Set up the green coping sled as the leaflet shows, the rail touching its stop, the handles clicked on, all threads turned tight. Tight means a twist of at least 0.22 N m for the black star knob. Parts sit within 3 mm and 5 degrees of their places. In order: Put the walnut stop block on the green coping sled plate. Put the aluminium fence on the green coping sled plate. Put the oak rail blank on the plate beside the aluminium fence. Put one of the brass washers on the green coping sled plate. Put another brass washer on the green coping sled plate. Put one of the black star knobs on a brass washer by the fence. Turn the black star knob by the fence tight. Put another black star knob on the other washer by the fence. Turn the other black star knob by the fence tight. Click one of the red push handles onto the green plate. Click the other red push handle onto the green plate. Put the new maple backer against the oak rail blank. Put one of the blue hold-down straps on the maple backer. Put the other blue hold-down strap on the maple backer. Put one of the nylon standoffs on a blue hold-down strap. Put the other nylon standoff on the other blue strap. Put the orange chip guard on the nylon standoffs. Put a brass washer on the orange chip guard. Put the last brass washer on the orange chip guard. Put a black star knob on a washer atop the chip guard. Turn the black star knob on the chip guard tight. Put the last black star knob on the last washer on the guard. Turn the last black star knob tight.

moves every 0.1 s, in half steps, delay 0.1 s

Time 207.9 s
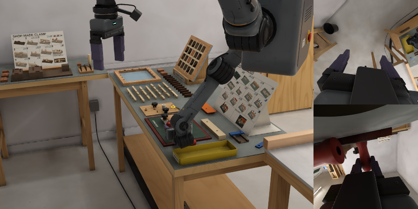C521 R513700694471515595404499471030e568618653 L468573524500600500546500589094e532494485

hold
hold
R504510500492500498500
R504506502
hold
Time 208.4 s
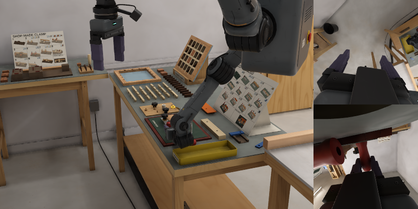C521 R513700694471516594404499471030e568618655 L468573524500600500546500589094e532495485

hold
hold
R502500500
R500496500498500498500
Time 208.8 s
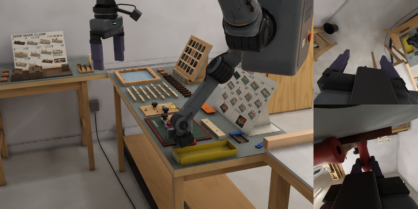C521 R513700694471517594404498471030e568617656 L468573524500600500546500589094e532494485

R500494500
hold
hold
R500494500502500498517
hold
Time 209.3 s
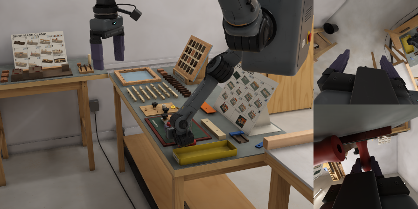C521 R513700694471518594404498471030e568617657 L468573524500600500546500589094e532494485

hold
hold
hold
hold
R500498498
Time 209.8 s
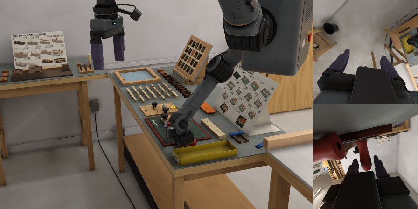C521 R513700694471518594404499471047e568617657 L468573524500600500546500589094e532494485

R502488486
R504478472498502500500
R502478466490508498500
R500484466480512498500
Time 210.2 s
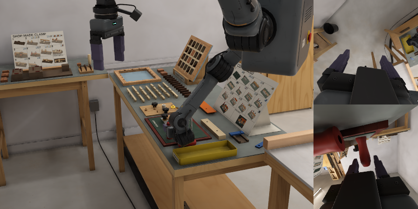C521 R514697690473520594404499472047e568616659 L468573524500600500546500589094e532494485

R496494476472516500500e494492510
R494504486470520500500e494492512
R492508488470520502500e502494520
R494510490470520504500e502496520
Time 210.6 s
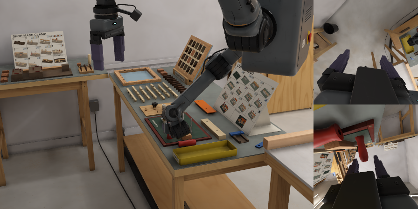C521 R513696685485540591401495486047e567615663 L468573524500600500546500589094e532494485

R494510488472520506500e500496516
R492510486472520508500e506498518
R492510486472520510500e512502524
R492508488472520512500e512502522
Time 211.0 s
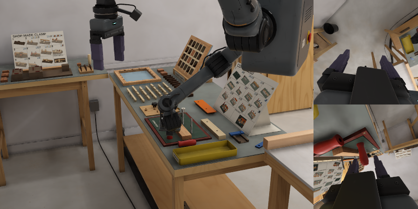C521 R511698682496558581401489503047e568615667 L468573524500600500546500589094e532494485

R492506488474520514500
R490506488476520516500
R492508486476520518500
R492508486476520518500
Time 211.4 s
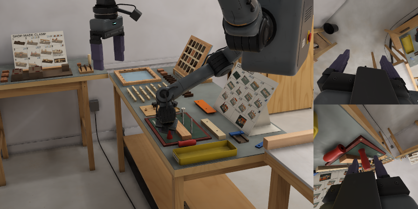C521 R509700679500573568404480522047e571615671 L468573524500600500546500589094e532494485

R494506488478522518500
R498504490478522520500
R506506492478522520500
R514506494478524518500
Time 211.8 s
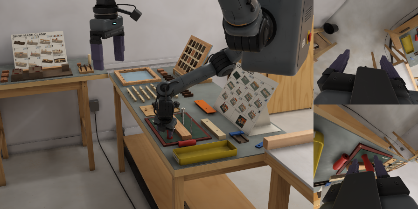C521 R509701676499584554413472541047e576617676 L468573524500600500546500589094e532494485

R518506494480524516500
R524506496480524516500
R532506498478524516500
R536504498476522516500
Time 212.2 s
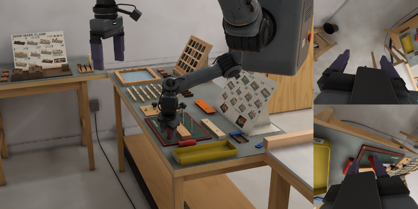C521 R513702675496591540427470561047e587621681 L468573524500600500546500589094e532494485

R538504498478522516500
R540504500478524516500
R540504500478524518500
R538504502480522520500
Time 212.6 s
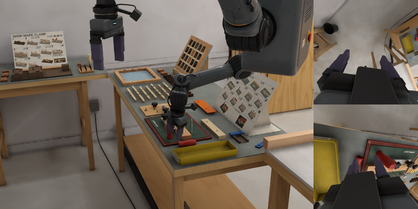C521 R522703675490596525443474578047e602624688 L468573524500600500546500589094e532494485

R538504500480522520500
R538502500480522520500
R540502502482520522500
R540504502482522524500
